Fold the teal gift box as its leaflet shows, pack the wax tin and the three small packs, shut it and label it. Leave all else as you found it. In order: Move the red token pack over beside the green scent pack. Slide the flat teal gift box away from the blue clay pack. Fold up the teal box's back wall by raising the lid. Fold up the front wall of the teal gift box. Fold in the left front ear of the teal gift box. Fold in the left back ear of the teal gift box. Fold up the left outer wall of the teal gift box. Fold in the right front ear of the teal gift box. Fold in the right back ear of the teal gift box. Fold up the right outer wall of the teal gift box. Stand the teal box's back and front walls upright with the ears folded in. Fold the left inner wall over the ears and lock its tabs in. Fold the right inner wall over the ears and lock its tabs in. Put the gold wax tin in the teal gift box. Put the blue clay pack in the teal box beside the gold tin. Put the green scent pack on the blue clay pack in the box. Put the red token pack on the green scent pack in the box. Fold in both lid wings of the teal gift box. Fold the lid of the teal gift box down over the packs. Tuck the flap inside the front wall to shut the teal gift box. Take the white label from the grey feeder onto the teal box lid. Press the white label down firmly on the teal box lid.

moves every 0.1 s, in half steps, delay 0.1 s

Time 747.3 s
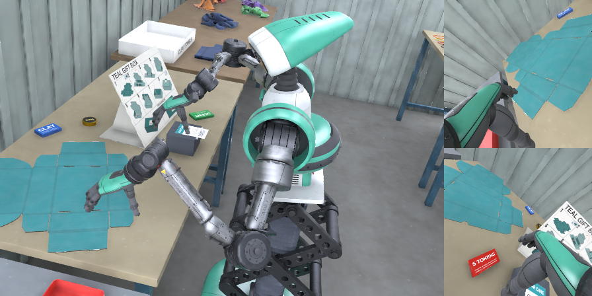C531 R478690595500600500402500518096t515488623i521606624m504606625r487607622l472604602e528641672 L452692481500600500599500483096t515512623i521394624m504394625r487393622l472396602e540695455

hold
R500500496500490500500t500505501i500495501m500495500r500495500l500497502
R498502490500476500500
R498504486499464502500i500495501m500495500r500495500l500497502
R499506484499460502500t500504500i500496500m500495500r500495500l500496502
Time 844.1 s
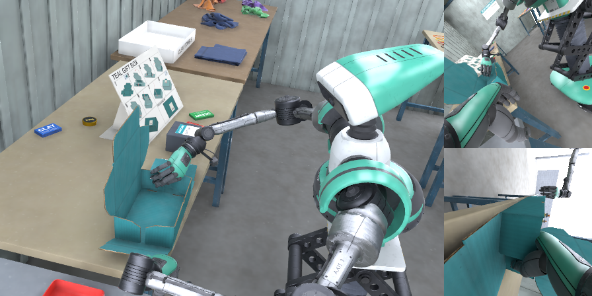C531 R474716549422562495507500400000t516538625i522551626m505552624r488550621l472550609e580668611 L489709429503599513474514404062t515491625i521415626m504415625r487414622l473412609e558664382

L401500521497486501500e425508568
L416502531503488499500e434506568
L435502542510490498500
L462500555520494496500
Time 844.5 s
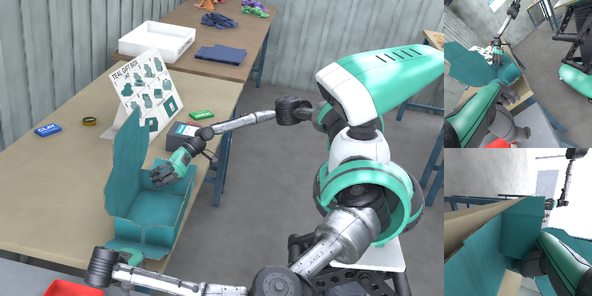C531 R474716549422562495507500400000t516538625i522551626m505552624r488550621l472550609e580668611 L471709433503599514482514403062t515491625i521415626m504415625r487414622l473412609e543666395

L486498566530496497500
L498494565536498495500
Rt500519493i498489495m500499499r500496498 L499486557538500494500
L496478549538500494500
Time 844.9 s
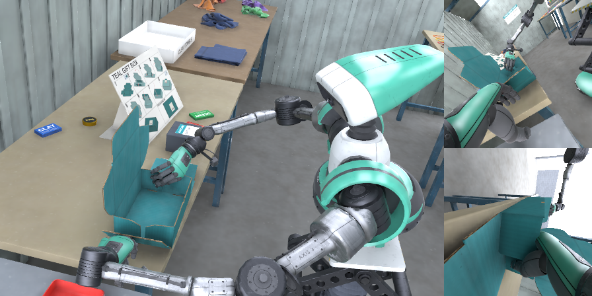C531 R474716549422562495507500400000t516538625i522551626m505552624r488550621l472550609e581668612 L466708447506593536486536408062t515491625i521415626m504415625r487414622l473412609e538670404

L498478546540500495500
L500480551541500493500
L503484559541500493500
L507488568537500493500
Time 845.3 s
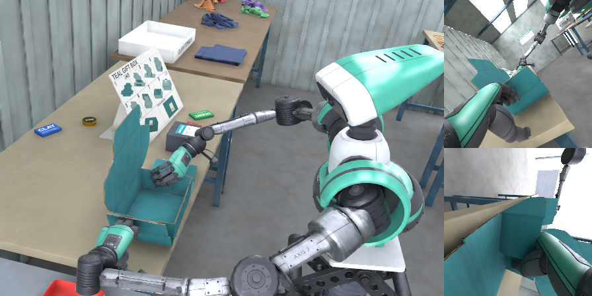C531 R474716549422562494507500400000t516539625i522552626m505552624r487549621l472550609e581669612 L466703458510579560488561422062t515491625i521415626m504415625r487414622l473412609e536675410

R503506499500500504500 L511492574534498494500e507530519
L513498579524500496500m499499500
L515504580517500497500
L513510579504500500500m500499500
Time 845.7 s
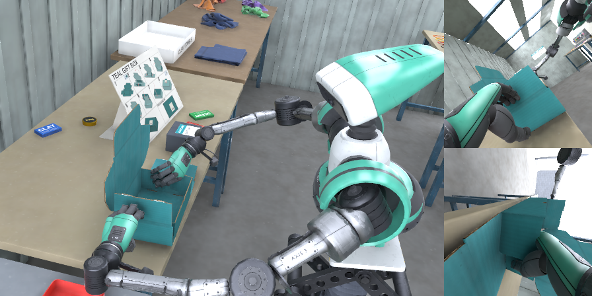C531 R474716549422562494507500400000t516539625i522552626m505552624r487549621l472550609e581669611 L468701472512566575490575435062t515491625i521415626m504415625r487414622l473412609e537679413

L513518575496500500500
Ri497486495 L510516554493500501500
L504510529i500497500
Lm500496501
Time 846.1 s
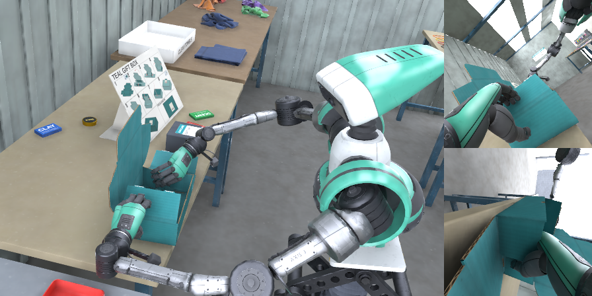C531 R474717549421561495507501400000t516538625i521553626m505552623r488548620l472550609e581668612 L470703486512565575490576436061t515491625i521415626m504417625r487414622l473412609e538684417

Ri500488495r501498499
Rt502522492 L500504500497500501500i500501500m500500501r500501500
Rt503532485i500483492m500496498r501497499l501499500 L503506508488498506500t500497500i500504500m500504501r500505500l500504500
Rt504536482i498479490m500495497 L507508517477494511500
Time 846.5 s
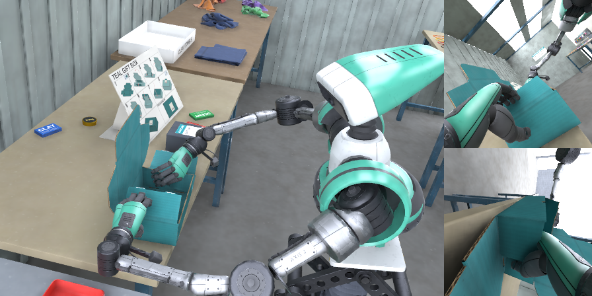C531 R474717549421561495507501400000t515538625i521552626m505551623r488548620l472550609e581668612 L470703486511565575490576435062t515491625i521415626m504415625r487414622l473412609e539684416

R502506496m500494497 L514508522470490517500t500496500i500504500m500505500r500505500l500504500
R502506496i501479491 L516510523467490518500t500497500i500505500m500505500r500505500l500503500e517488455
R502508496t503534483i498478490r501496498l500499500 L512510521469490518500t500496500i500505500m500505500r500505500l500504500
R502508496 L508508520469490518500i500505500m500499500r500505500
